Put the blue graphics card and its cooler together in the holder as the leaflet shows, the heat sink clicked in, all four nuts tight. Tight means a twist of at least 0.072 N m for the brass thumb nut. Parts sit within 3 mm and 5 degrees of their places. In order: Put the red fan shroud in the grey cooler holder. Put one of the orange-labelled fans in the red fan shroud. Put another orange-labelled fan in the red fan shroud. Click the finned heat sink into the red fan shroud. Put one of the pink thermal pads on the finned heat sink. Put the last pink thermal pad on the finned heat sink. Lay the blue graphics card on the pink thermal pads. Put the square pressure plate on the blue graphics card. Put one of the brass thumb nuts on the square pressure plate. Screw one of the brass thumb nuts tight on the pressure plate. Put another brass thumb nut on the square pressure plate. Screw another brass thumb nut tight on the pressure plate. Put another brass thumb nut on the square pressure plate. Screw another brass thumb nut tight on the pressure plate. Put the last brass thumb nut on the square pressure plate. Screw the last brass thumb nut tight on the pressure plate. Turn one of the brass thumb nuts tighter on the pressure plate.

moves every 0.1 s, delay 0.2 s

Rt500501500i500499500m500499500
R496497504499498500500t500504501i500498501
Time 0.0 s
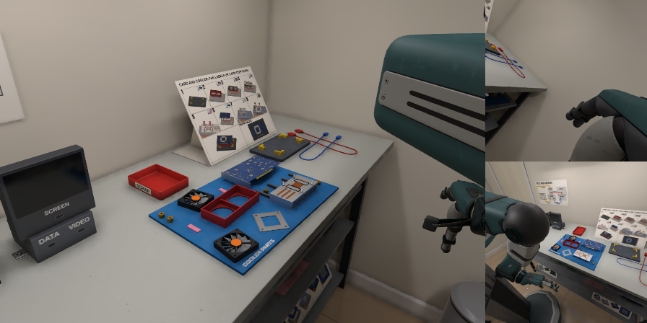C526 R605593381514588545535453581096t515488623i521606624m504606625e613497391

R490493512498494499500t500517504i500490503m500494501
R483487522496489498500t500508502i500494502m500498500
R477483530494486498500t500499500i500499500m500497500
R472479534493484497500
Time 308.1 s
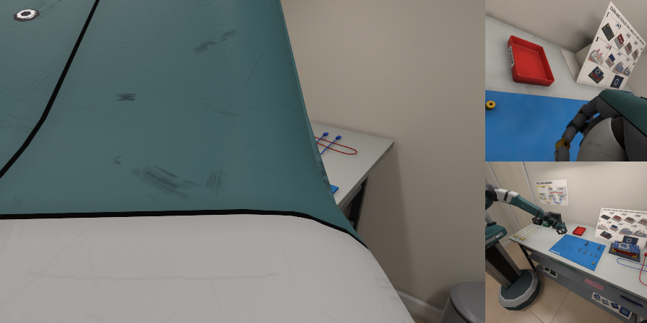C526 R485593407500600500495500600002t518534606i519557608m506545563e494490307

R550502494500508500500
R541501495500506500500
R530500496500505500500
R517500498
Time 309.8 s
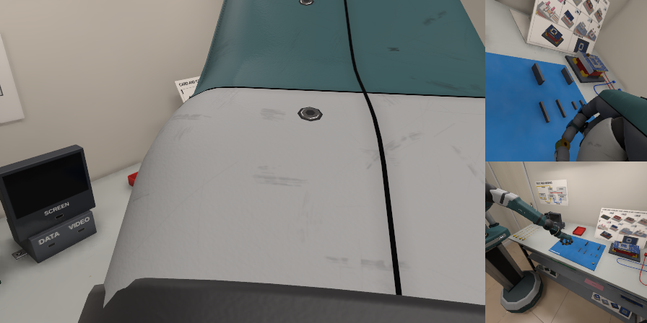C526 R524595416500600500512500599002t518534606i519557608m506545563e516489318

B563500501
B567500501
B570500501
B573500500
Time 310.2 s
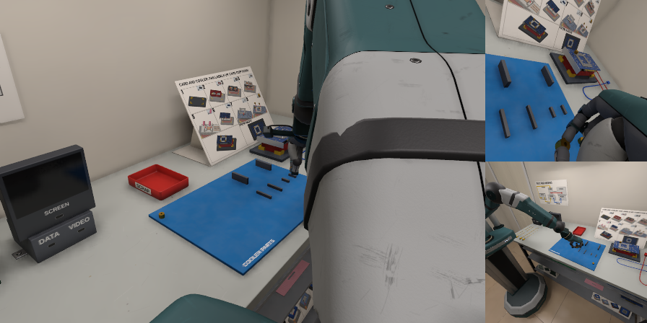C526 R538595436500600500512500599002t518534606i519557608m506545563e530489337

B574500501
B575500501
B576500501
B576500500
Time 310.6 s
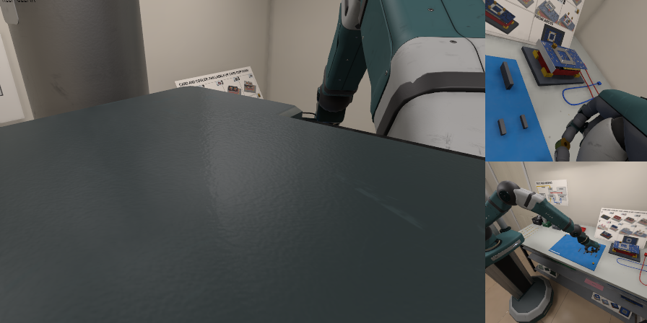C526 R556595460500600500511500599002t518534606i519557608m506545563e548489361

B575500501
B573500501
B570500501
B567500500
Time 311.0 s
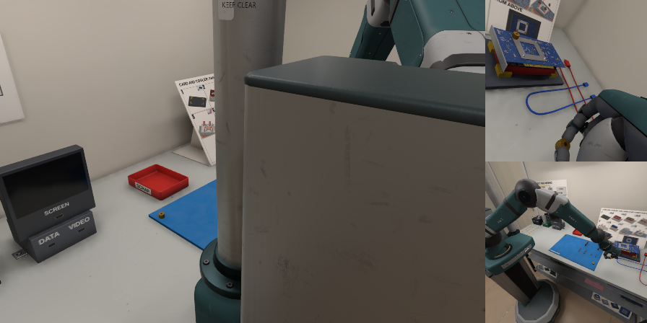C526 R574595485500600500511500599002t518534606i519557608m506545563e566489386

B563500500
B559500501
B553500501
B548500501
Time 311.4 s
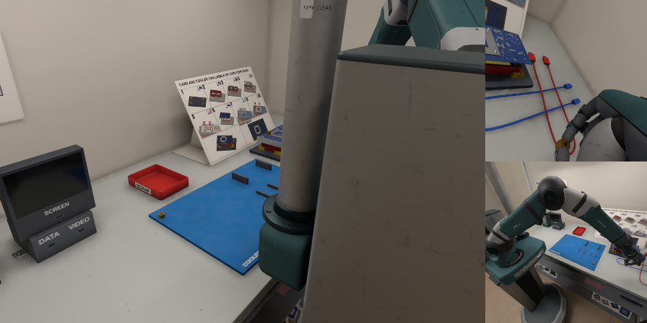C526 R591595508500600500511500599002t518534606i519557608m506545563e583489409

B542500500
B535500500
B528500500
B521500500
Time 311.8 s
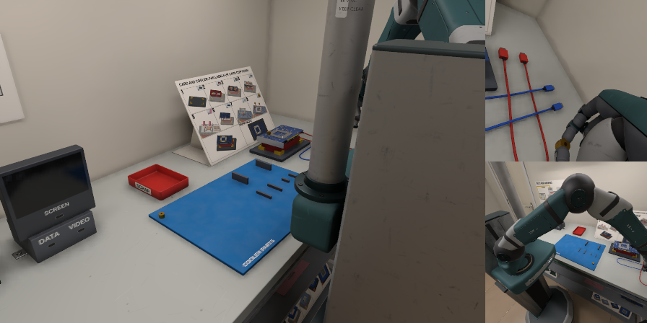C526 R603595524500600500511500599002t518534606i519557608m506545563e595489425

B514500500
hold
B502500507
B500500522
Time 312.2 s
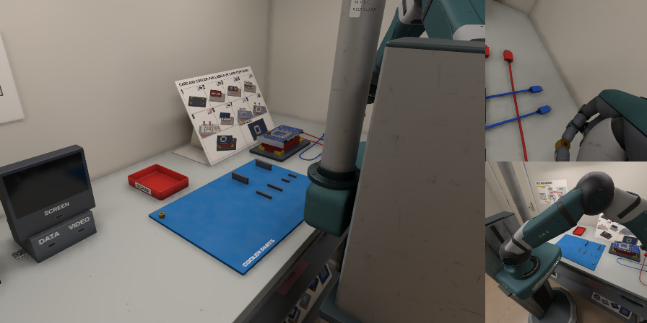C526 R608595532500600500511500599002t518534606i519557608m506545563e601489433

R499500500 B500500540
B499500554
R498499499 B500500565
R499499499 B500500569
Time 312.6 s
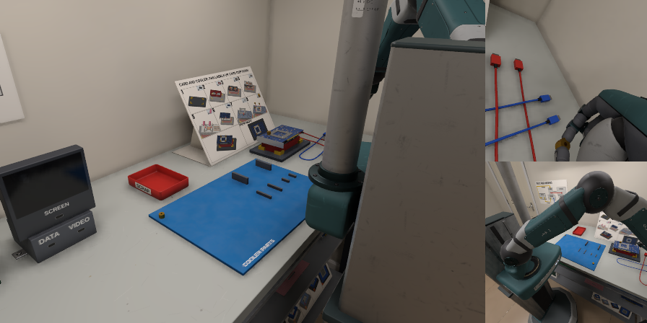C526 R598595533500600500505500600002t518534606i519557608m506545563e596489434

B500500568
B500500561
B500500548
R501500500 B500500532
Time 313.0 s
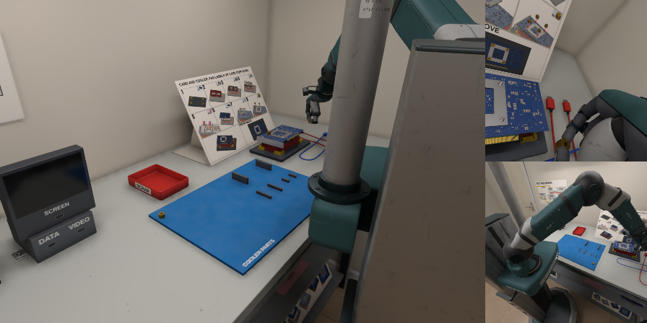C526 R562595532500600500486500599002t518534606i519557608m506545563e579489435

R502500501
R502500501
hold
hold
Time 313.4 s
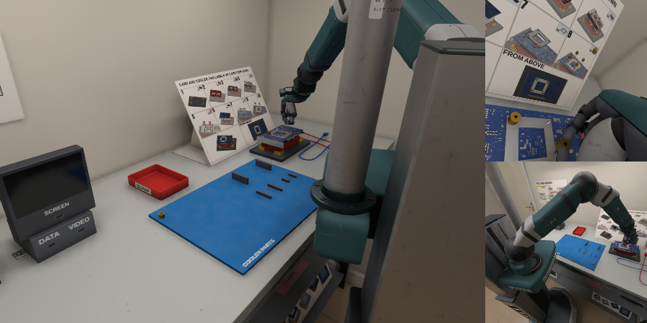C526 R544595529500600500476500597002t518534606i519557608m506545563e571489434

hold
R506506501500501500500
R512511503500502500500
R511515503500502500500
